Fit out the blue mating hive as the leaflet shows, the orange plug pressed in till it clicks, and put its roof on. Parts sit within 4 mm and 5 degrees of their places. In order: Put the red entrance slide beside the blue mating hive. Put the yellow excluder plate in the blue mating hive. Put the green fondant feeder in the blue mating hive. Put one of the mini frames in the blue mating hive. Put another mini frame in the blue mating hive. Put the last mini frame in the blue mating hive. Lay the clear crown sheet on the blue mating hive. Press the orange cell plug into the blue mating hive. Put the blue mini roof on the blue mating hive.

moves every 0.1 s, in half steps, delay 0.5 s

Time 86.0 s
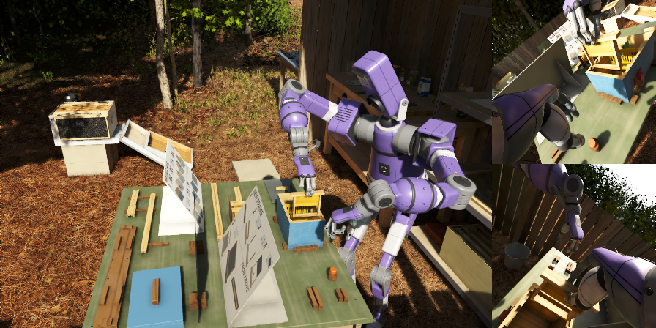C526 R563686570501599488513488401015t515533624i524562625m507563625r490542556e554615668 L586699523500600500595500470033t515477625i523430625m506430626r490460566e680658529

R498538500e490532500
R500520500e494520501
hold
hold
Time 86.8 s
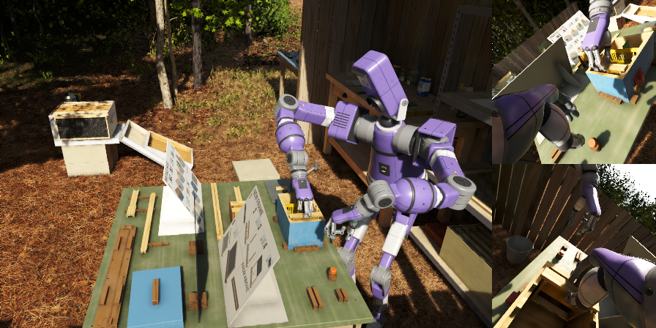C526 R563708570501599489512489401015t515533624i524562625m507563625r490542556e549630665 L586699523500600500595500470033t515477625i523430625m506430626r490460566e680658529

R500504500
R502506500
R500510500
R500508502
hold
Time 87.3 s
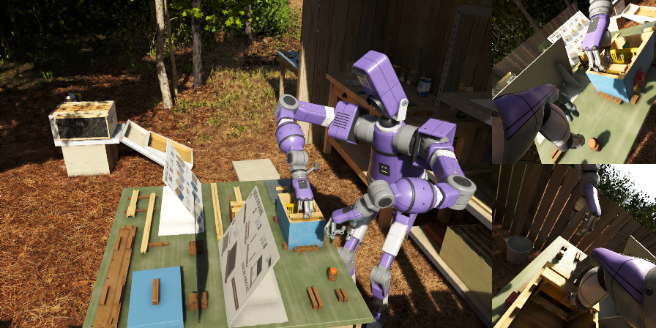C526 R563708570501599489512489401015t515533624i524562625m507563625r490542556e549630665 L586699523500600500595500470033t515477625i523430625m506430626r490460566e680658529

R500502500
hold
hold
R500500502t501513496i499493498m499494497r500501500
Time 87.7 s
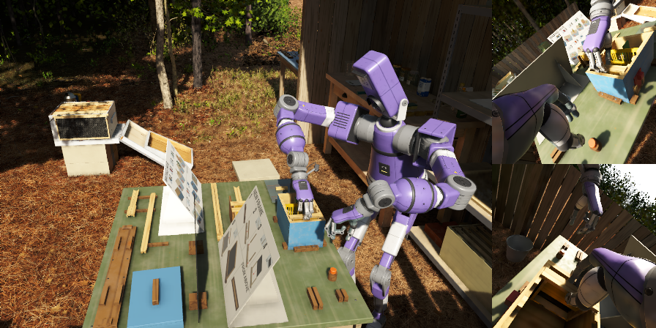C526 R563709570500599489512489401015t515533624i524562625m507563625r490542556e549630664 L586699523500600500595500470033t515477625i523430625m506430626r490460566e680658529

Rt500504499i500498499m500498499r500501500
R500500502t500499500i500501500m500501500r500499500
R499498504t500499500i500501500m500501500r500499500
Rt500498500i500502500m500502500
R500500502t500498500
Ri500501500m500501500
hold
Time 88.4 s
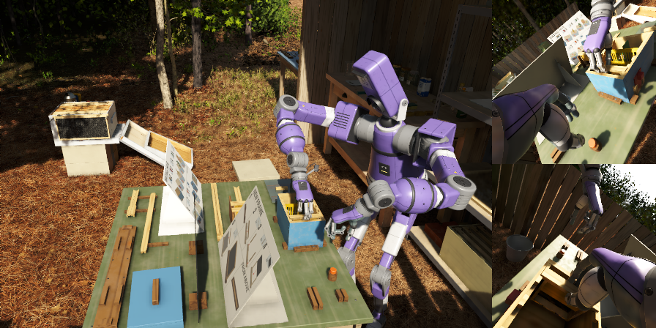C526 R563709570500599489512489401017t515531624i524563625m507563625r490543556e548630664 L586699523500600500595500470033t515477625i523430625m506430626r490460566e680658529

hold
R492468503t500498500i500502500m500502500
R481440509t500495500i500504500m500504499r500499504
R452444526r500498506
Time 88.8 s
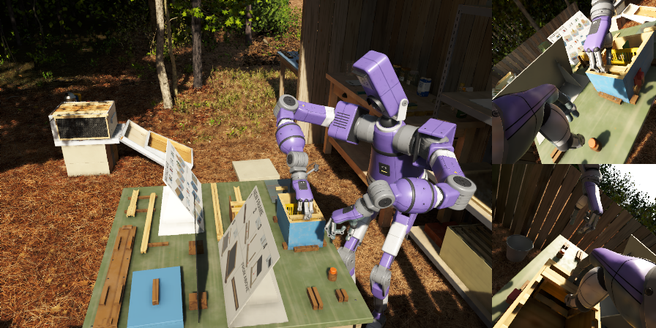C526 R563709570500599489512489401022t515529624i524566625m507566626r490542556e548630665 L586699523500600500595500470033t515477625i523430625m506430626r490460566e680658529

R424472545500498498500i500501500m500501500r500499508
R408494558
R404502558r500500504
R406506558498500500500
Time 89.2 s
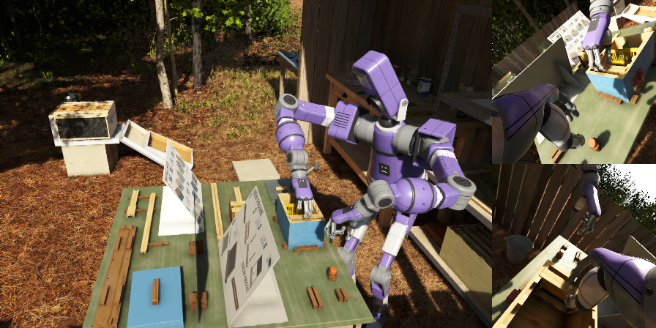C526 R561703571500599489512489401026t515527624i524568625m507568625r490542557e549628667 L586699523500600500595500470033t515477625i523430625m506430626r490460566e680658529

R408506558
R405506560
R404506558500500500500
R408508556
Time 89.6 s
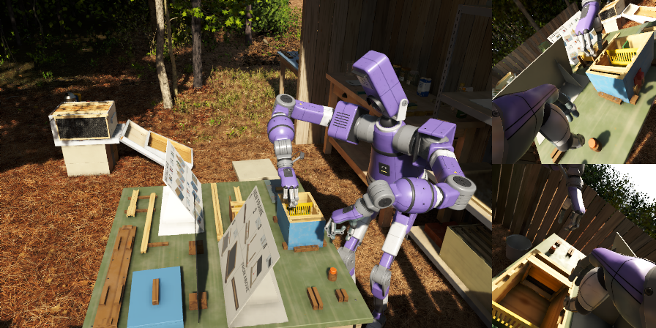C526 R544700582501599489513488401030t515525624i524569625m507569625r490540565e547635681 L586699523500600500595500470033t515477625i523430625m506430626r490460566e680658529

R408510556498500500500
R415518551
R424526543
R452532526500498500500
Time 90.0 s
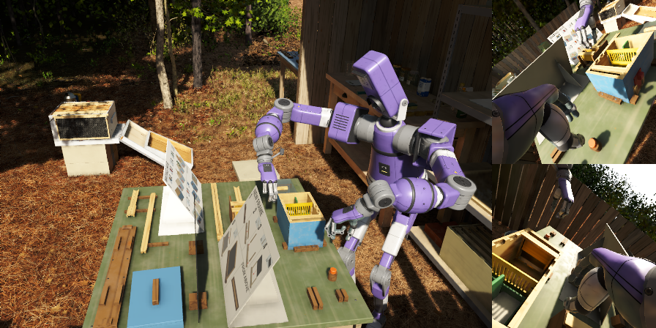C526 R525701594501599487513487402030t515524624i524569625m507569625r490540566e548642689 L586699523500600500595500470033t515477625i523430625m506430626r490460566e680658529

R472536515
R490524504
hold
hold
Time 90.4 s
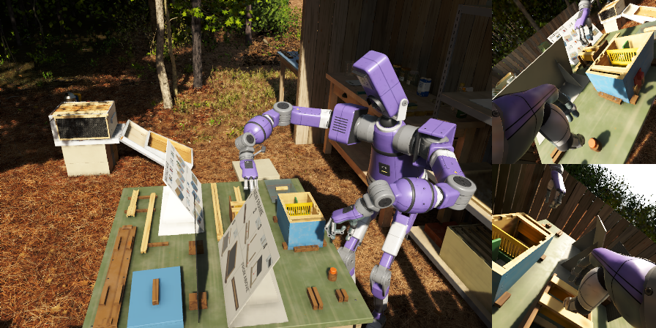C526 R508704604502599486513486402030t515524624i524569625m507569625r490540566e547646689 L586699523500600500595500470033t515477625i523430625m506430626r490460566e680658529

R500500500
R500502500
R499516496
R499528494500502500500
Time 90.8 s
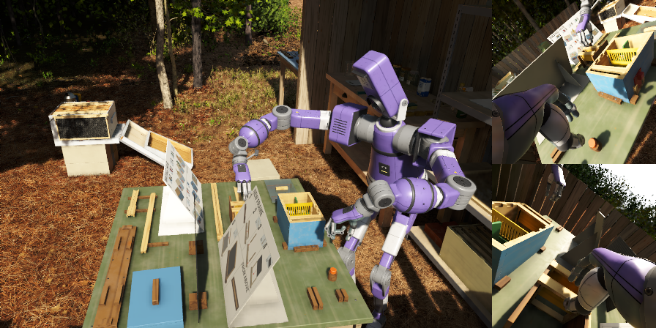C526 R504709606502599486514486402030t515524624i524569625m507569625r490540566e547649687 L586699523500600500595500470033t515477625i523430625m506430626r490460566e680658529

R499532494
R500524498
R502514498
R500504498
hold
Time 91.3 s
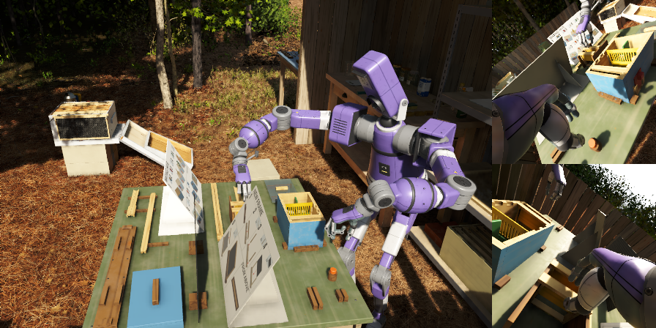C526 R504712606502599486513486402030t515524624i524569625m507569625r490540566e547650686 L586699523500600500595500470033t515477625i523430625m506430626r490460566e680658529

hold
Rt500503500i500497500m499497500
Rt500505500i500495500m499495500
Ri500495500m500495500
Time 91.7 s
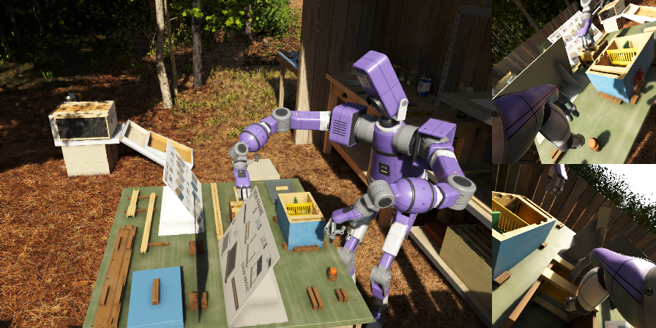C526 R504715605502599486513486402030t515524624i524569625m507569625r490540566e547651685 L586699523500600500595500470033t515477625i523430625m506430626r490460566e680658529

Rt500504500i500495500m500495500
Rt500504500i500495500m500495500
Rt500504500i500495500m500495500
Rt500503499i499499499m500498499
Rt501510497i499496498m500496498r500500498
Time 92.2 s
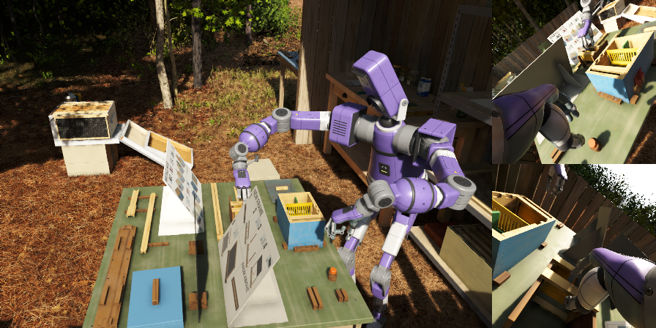C526 R504715605502599486513486402021t515528624i524565625m506565625r490540566e547651685 L586699523500600500595500470033t515477625i523430625m506430626r490460566e680658529

Rt501516495i498494498m500494497r500500497
Rt501517495i499492498m500493497
R500496500t501517495i499491498m499492497r500500497
R500476500i499491497m499491496r500500497
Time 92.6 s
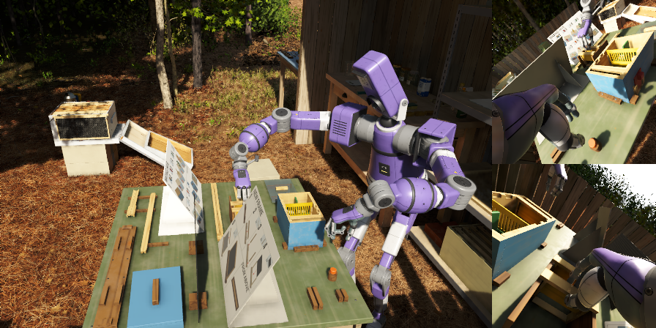C526 R504715605502599486513486402017t515529625i524562626m506562626r490540566e547651685 L586699523500600500595500470033t515477625i523430625m506430626r490460566e680658529

R500450500
R500420500r500500497
R500400500
R500388500
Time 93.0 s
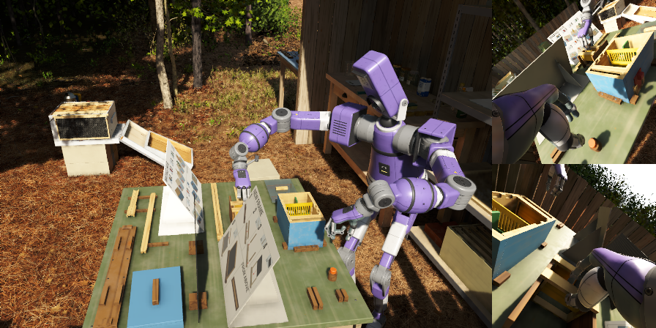C526 R504715605502599486513486402015t515531624i524561625m507562625r490540563e547651685 L586699523500600500595500470033t515477625i523430625m506430626r490460566e680658529

R508388497m500492497r500501498
R536410484
R568436468
R592462458r500501499e508482521
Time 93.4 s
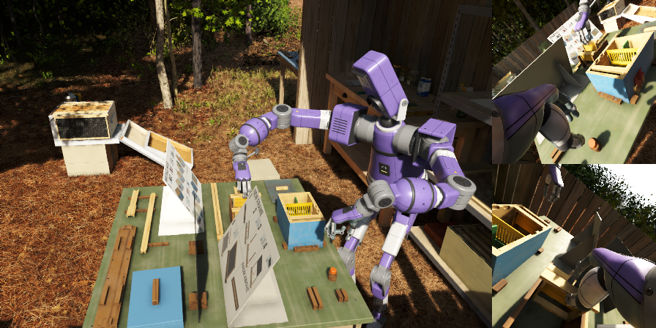C526 R504701605501599486513486402015t515531624i524561625m506561625r490540559e547645687 L586699523500600500595500470033t515477625i523430625m506430626r490460566e680658529

R600480455e504492513
R606490454e503488506
R606496452r500501499
R606496452
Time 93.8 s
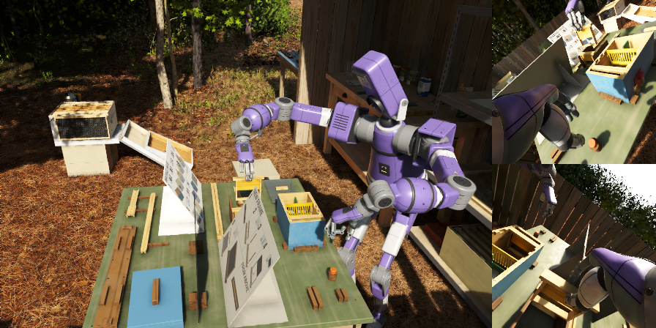C526 R511682602501599486513486402015t515531624i524561625m507561625r490541557e549638690 L586699523500600500595500470033t515477625i523430625m506430626r490460566e680658529

R602496455
R602494455
R598498457
R579504465
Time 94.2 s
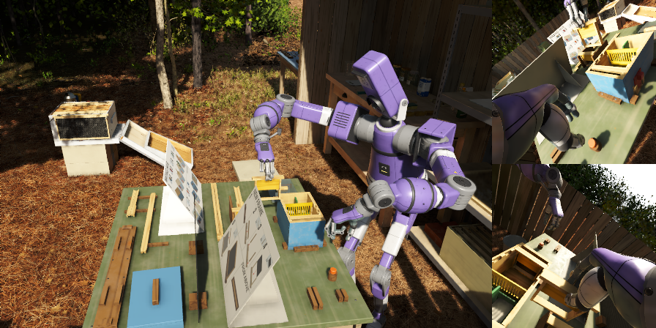C526 R532679592501599486513486402015t515531624i524561625m507561625r490542556e550634692 L586698523500600500595500470033t515477625i523430625m506430626r490460566e680658529

R561510474
R538516484
R517518493t503517495i499493498
R506512497
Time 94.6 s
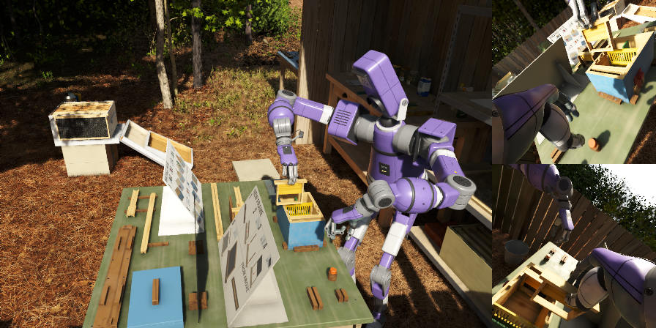C526 R553679583501599487513486402015t515531624i524561625m507561625r490543556e550628687 L586699523500600500595500470033t515477625i523430625m506430626r490460566e680658529

R502504500
R500500500
R500500500
R500502500500498500500
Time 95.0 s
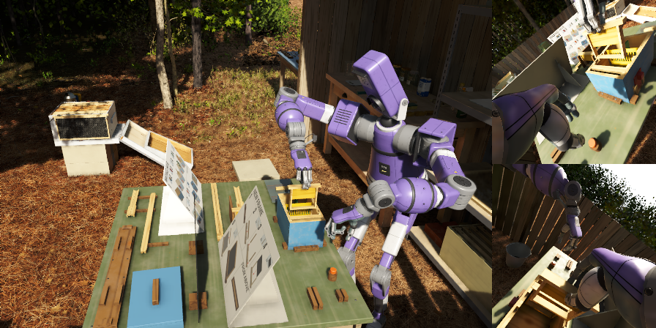C526 R562681579502599486513486402015t515531624i524561625m507561625r490543556e550625682 L586699523500600500595500470033t515477625i523430625m506430626r490460566e680658529

R499516496504496499500
R497534494508496499500
R499560494508498499500e492522475
R500578498
R500588502
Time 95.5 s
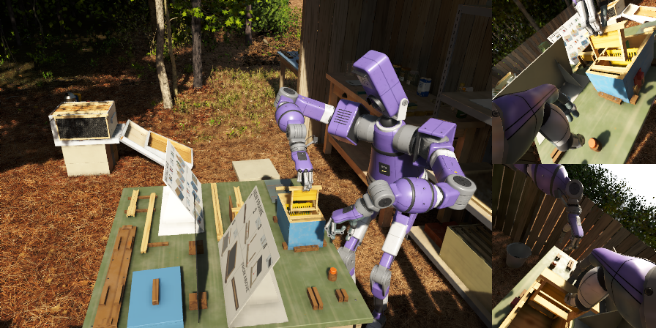C526 R562682579502599486513486402015t516531624i524561625m507561625r490543556e550626682 L586699523500600500595500470033t515477625i523430625m506430626r490460566e680658529

R500580502
R500562500
R500544500
R500522500t501517495m499492497
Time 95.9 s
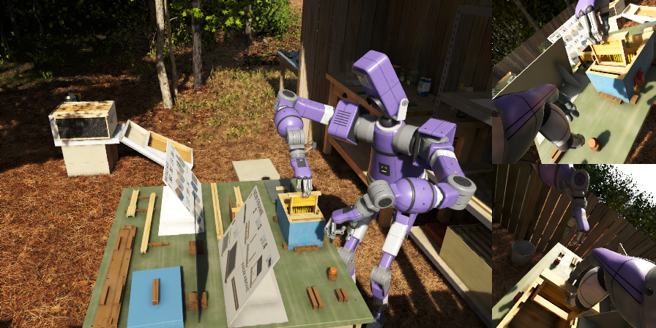C526 R562693578503600491515491402015t516531624i524561625m507561625r490543556e548629678 L586699523500600500595500470033t515477625i523430625m506430626r490460566e680658529

hold
hold
hold
hold
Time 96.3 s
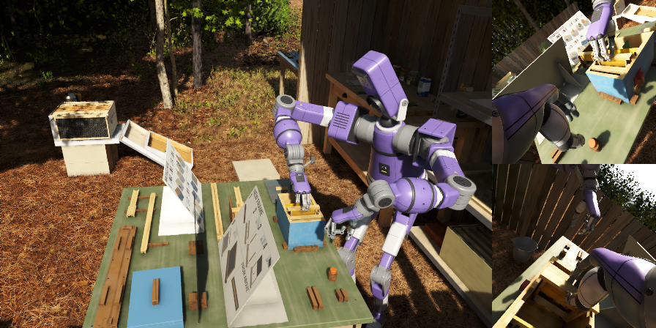C526 R562706578503600491515490402015t516531624i524561625m507561625r490543556e547633675 L586699523500600500595500470033t515477625i523430625m506430626r490460566e680658529

R498500500500502498500
R498504500
R500508500
R500510500
R500510500
R500508502
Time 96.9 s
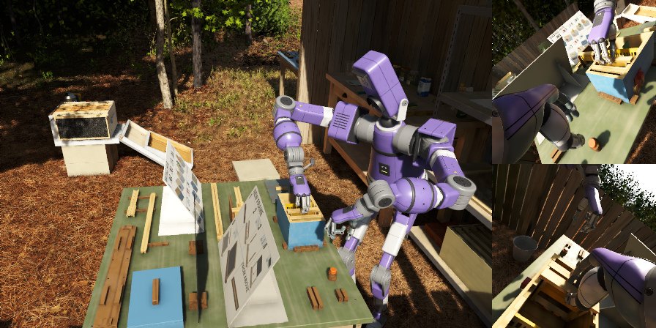C526 R562707578503600491515490402015t515531624i524561625m506561625r490543556e547634675 L586699523500600500595500470033t515477625i523430625m506430626r490460566e680658529

hold
hold
hold
Rt501513496i499494498m500494498
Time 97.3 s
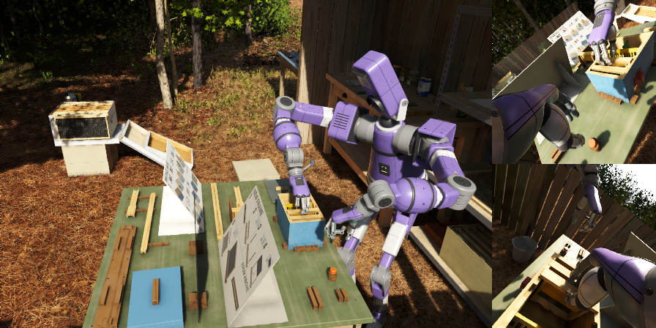C526 R562709578503599490514490401015t515531624i524561625m506561625r490543556e547635674 L586699523500600500595500470033t515477625i523430625m506430626r490460566e680658529

R498500502t500504499i500498499m500498499
Rt500499500i500501500m500501500
R498500502i500501500m500501500
Rt500498500i500501500m500501500
R500500502t500497500i500502500m500502500
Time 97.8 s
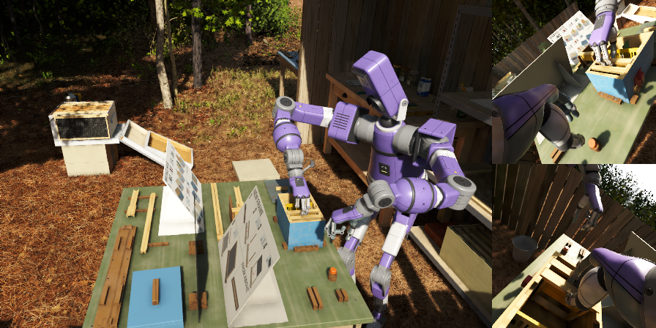C526 R562710578503599490514490401015t515531624i524561625m506561625r490543556e547635674 L586699523500600500595500470033t515477625i523430625m506430626r490460566e680658529

Ri500502500m500502500
hold
R498494500t500498500i500502500m500503499
R492468501t500497500i499504500m499506499r500498504
R478442504r500499505
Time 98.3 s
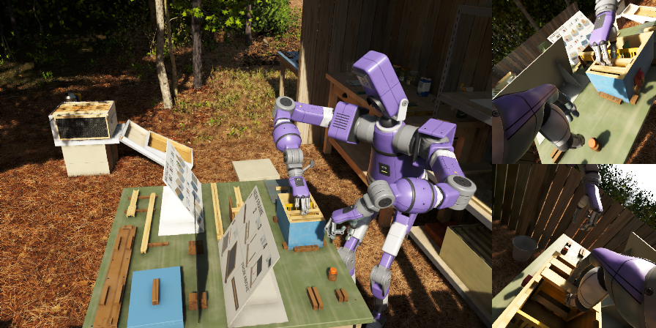C526 R562710579503599490514490401020t515529625i525564626m507564626r490543556e547635675 L586699523500600500595500470033t515477625i523430625m506430626r490460566e680658529

R447448511498500500500m500502500r500500507
R415472522498500500500r500499506
R397494529498500500500r500499505
R393502530498500500500r500499503
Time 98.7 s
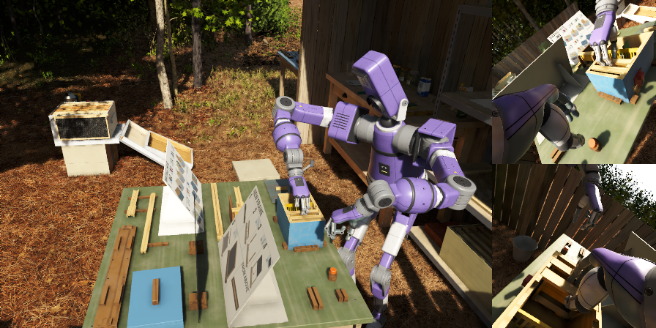C526 R561709579503599491514490401025t515526625i524566626m507566625r490543556e547634676 L586699523500600500595500470033t515477625i523430625m506430626r490460566e680658529

R391506530498500500500
R391506530
R393508530498500502500
R393512530496500503500
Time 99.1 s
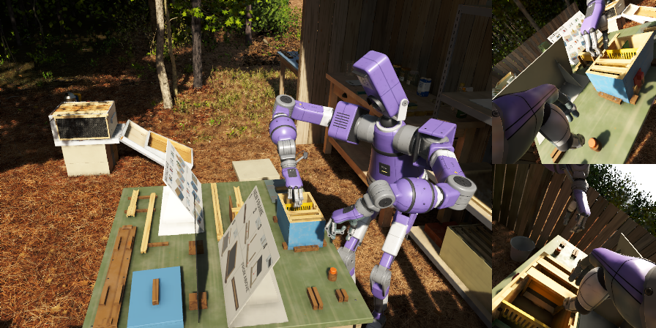C526 R549700582503599489514489402030t515524625i524569626m506570625r490541564e547637683 L586699523500600500595500470033t515477625i523430625m506430626r490460566e680658529

R407520526
R418528520
R445532511
R468534503500502502500
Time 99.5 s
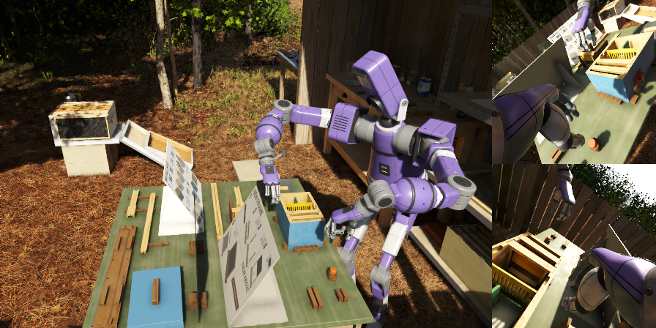C526 R527701588503599488514488402030t515524625i524569626m506570625r490541566e547643684 L586699523500600500595500470033t515477625i523430625m506430626r490460566e680658529

R486524500
hold
hold
hold
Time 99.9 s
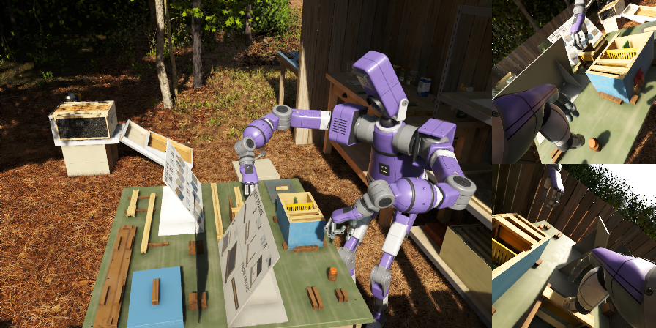C526 R508705593503599487514486402030t515524625i524569626m506570625r490541566e546649678 L586699523500600500595500470033t515477625i523430625m506430626r490460566e680658529

R500514498
R499528496
R501532496
R502526498
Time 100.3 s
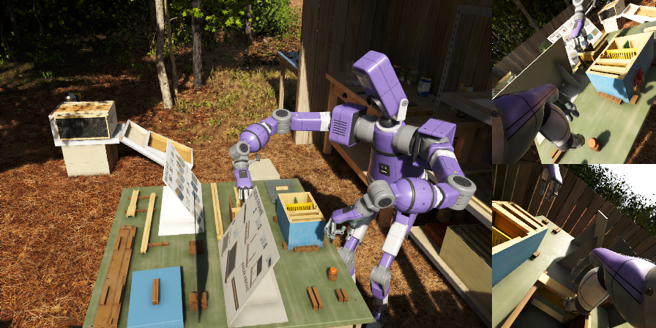C526 R506709593502599487513486402030t515524625i524569626m506570625r490541566e546650677 L586699523500600500595500470033t515477625i523430625m506430626r490460566e680658529

hold
R500506500
hold
hold
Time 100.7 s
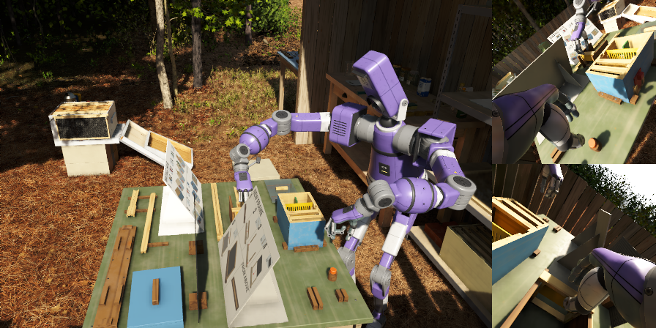C526 R506714593502599487513486402030t515524625i524569626m506570625r490541566e546652676 L586699523500600500595500470033t515477625i523430625m506430626r490460566e680658529

Rt500503500i500496500m500498501
Rt500506500i500494500m500496501
Ri500494500m500495500
Rt500505500i500494500m500494500
Rt500504500i500494500m500494500
Rt499500500i500498500m500494500
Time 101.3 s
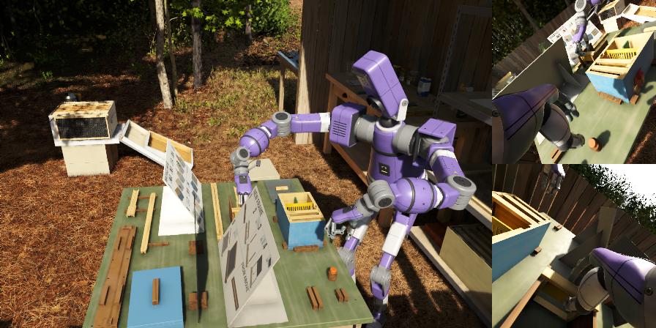C526 R506716593502599487513486402030t515524625i524569626m506570625r490541566e546653676 L586699523500600500595500470033t515477625i523430625m506430626r490460566e680658529

R500500500t500502499i500497499m500499499
Rt500510497i499495498m500497498r500500499
Rt501517495i499492497m500495497r500500497
Rt502520494i498491497m499492497
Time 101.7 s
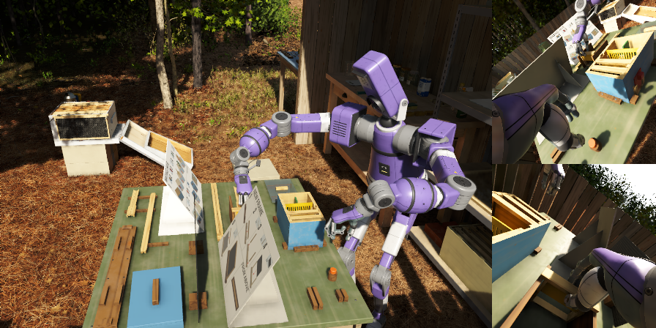C526 R506716593502599487513486402018t515530625i524563626m506564626r490541566e546653676 L586699523500600500595500470033t515477625i523430625m506430626r490460566e680658529

R500496500r500500497
R500474500t503518494r500500497
R500446500i499491497
R500416500r500500497
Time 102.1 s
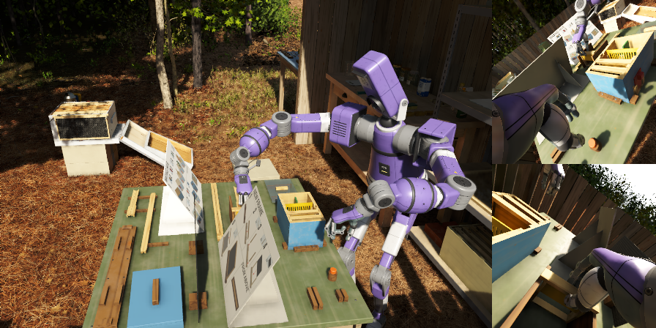C526 R506715593502599487513486402016t515530624i524561626m506562625r490541565e546653676 L586699523500600500595500470033t515477625i523430625m506430626r490460566e680658529

R500396500
R502386500r500501497
R512390498
R546412496
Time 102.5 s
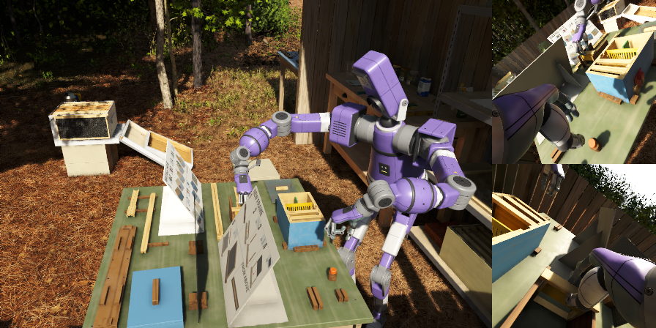C526 R506712593502599487513486402015t515531624i523561626m506561625r490541561e546651676 L586699523500600500595500470033t515477625i523430625m506430626r490460566e680658529

R584438492r500501498
R608468492e511480553
R614482491e510490545
R616492491
